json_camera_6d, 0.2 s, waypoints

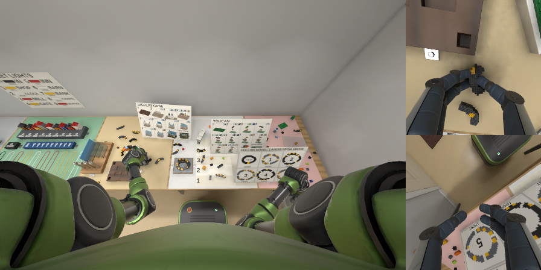R 500 345 813, 0 52 86, -84 -46 28, 23, tips 0 -21 146, 12 19 147, -12 19 147. L -433 198 1036, 0 53 85, -6 -85 53, 10, tips 0 15 145, 12 -13 146, -12 -12 147. Base. Head 0 59. Camera 1007, 0 -51 -86
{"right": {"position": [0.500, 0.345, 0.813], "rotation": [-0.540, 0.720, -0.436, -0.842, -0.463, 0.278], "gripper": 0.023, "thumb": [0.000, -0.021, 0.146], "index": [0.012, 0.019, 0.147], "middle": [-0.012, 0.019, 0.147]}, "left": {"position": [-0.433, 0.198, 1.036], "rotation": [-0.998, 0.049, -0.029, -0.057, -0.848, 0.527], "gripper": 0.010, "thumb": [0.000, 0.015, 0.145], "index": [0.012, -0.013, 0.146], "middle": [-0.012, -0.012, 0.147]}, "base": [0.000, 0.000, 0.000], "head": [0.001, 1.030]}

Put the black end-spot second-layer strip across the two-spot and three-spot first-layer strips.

{"right": {"position": [0.499, 0.344, 0.813], "rotation": [-0.540, 0.720, -0.436, -0.842, -0.462, 0.279], "gripper": 0.023, "thumb": [0.000, -0.021, 0.146], "index": [0.012, 0.019, 0.147], "middle": [-0.012, 0.020, 0.147]}, "left": {"position": [-0.432, 0.197, 1.029], "rotation": [-0.998, 0.049, -0.027, -0.056, -0.844, 0.534], "gripper": 0.000, "thumb": [0.000, 0.010, 0.144], "index": [0.012, -0.010, 0.145], "middle": [-0.012, -0.007, 0.146]}, "base": [0.000, 0.000, 0.000], "head": [0.000, 1.030]}
